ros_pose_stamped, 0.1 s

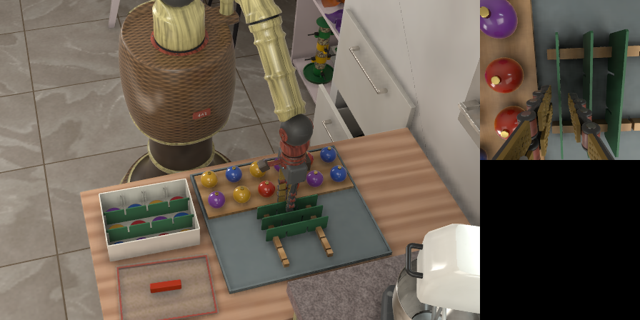R 665 59 59, 0 0 -100, 99 -15 0, 23. Base. Camera 1717 -641 1557, -61 31 -73, 43 90 3
pose: {position: {x: 0.6649, y: 0.0589, z: 0.0593}, orientation: {x: -0.759, y: -0.651, z: 0.000, w: 0.000}}
gripper: {position: 0.0230}
base: {forward: 0.0000, left: 0.0000, turn_left: 0.000}

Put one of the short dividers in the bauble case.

pose: {position: {x: 0.6645, y: 0.0597, z: 0.0595}, orientation: {x: -0.759, y: -0.651, z: -0.004, w: 0.001}}
gripper: {position: 0.0000}
base: {forward: 0.0001, left: 0.0001, turn_left: 0.000}
